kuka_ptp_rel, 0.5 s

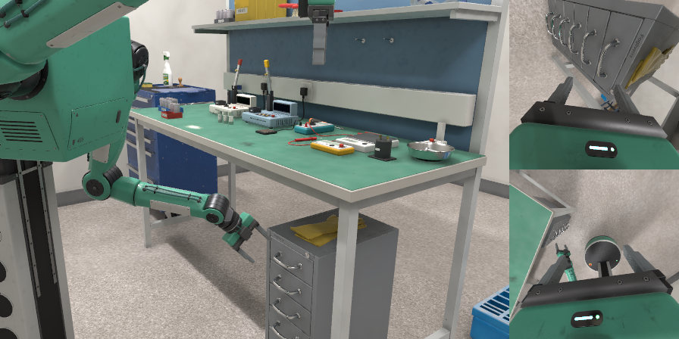R joints 113 10 -92 73 112 -98 64, 615 23 1238, 0 0 -100, 0 -100 0, 110. L joints -21 7 2 103 -18 -46 143, 437 372 630, 59 31 -74, 52 55 65, 80. Torso joints 670. Camera 645 -849 1256, -17 94 -28, 98 18 0

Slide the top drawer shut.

END
